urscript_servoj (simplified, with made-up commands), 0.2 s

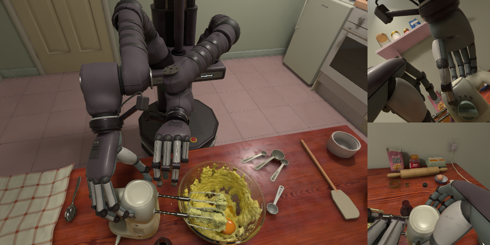R joints -2 54 -7 44 -16 35 46, 886 -285 156, 28 41 -87, 82 -57 0, 69, tips 16 3 140, 22 84 141, 3 89 140, -13 85 136, -27 85 121. L joints -18 76 38 44 22 -32 -78, 878 -230 170, 79 -23 -57, -53 22 -82, 62, tips 21 43 127, 20 -44 137, 5 -24 86, -12 -48 134, -21 -30 56. Torso joints 377. Camera 1116 -250 586, -69 18 -70, 22 97 3
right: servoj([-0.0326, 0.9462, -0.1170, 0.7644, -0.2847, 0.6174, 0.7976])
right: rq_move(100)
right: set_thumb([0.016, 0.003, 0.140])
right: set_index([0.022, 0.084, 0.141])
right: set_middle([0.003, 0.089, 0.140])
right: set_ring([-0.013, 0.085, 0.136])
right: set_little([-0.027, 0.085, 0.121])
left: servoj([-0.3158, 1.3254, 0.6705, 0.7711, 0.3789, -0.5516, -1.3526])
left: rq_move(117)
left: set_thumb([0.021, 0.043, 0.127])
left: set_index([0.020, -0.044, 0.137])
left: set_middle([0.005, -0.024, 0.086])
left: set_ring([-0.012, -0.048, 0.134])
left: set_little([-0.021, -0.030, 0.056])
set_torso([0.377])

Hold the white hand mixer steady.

right: servoj([-0.0311, 0.9488, -0.1196, 0.7711, -0.2837, 0.6071, 0.7984])
right: rq_move(135)
right: set_thumb([0.019, 0.059, 0.124])
right: set_index([0.020, 0.050, 0.132])
right: set_middle([0.005, 0.071, 0.136])
right: set_ring([-0.012, 0.076, 0.135])
right: set_little([-0.027, 0.083, 0.121])
left: servoj([-0.3160, 1.3265, 0.6704, 0.7688, 0.3794, -0.5503, -1.3533])
left: set_index([0.020, -0.044, 0.136])
